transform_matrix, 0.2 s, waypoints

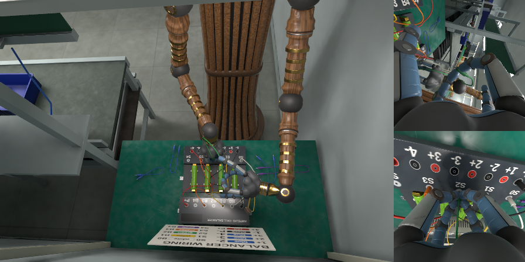R 521 -118 68, 22 4 -97, 55 82 16, 6, tips 0 -12 177, 11 0 178, 0 13 178, -14 0 178. L 692 -69 324, -26 -94 -22, 77 -34 54, 4, tips 0 11 162, 116 0 177, 1 -12 162, -116 0 177. Base. Camera 934 -63 1466, -39 -11 -92, -4 99 -10
right matrix: -0.804 0.551 0.224 0.521 0.573 0.818 0.045 -0.118 -0.159 0.165 -0.974 0.068; gripper: 0.006; thumb: 0.000 -0.012 0.177; index: 0.011 0.000 0.178; middle: 0.000 0.013 0.178; ring: -0.014 0.000 0.178
left matrix: 0.578 0.774 -0.258 0.692 0.028 -0.335 -0.942 -0.069 -0.816 0.537 -0.215 0.324; gripper: 0.004; thumb: 0.000 0.011 0.162; index: 0.116 0.000 0.177; middle: 0.001 -0.012 0.162; ring: -0.116 0.000 0.177
base: 0.000 0.000 0.000

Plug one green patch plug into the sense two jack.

right matrix: -0.803 0.552 0.224 0.521 0.575 0.816 0.053 -0.119 -0.154 0.172 -0.973 0.057; gripper: 0.000; thumb: 0.000 0.008 0.165; index: -0.020 -0.002 0.155; middle: -0.002 -0.016 0.158; ring: 0.015 0.001 0.157
left matrix: 0.577 0.777 -0.251 0.693 0.034 -0.330 -0.943 -0.070 -0.816 0.535 -0.217 0.325; gripper: 0.000; thumb: 0.000 0.000 0.153; index: 0.116 0.000 0.176; middle: -0.002 0.006 0.148; ring: -0.117 0.000 0.176
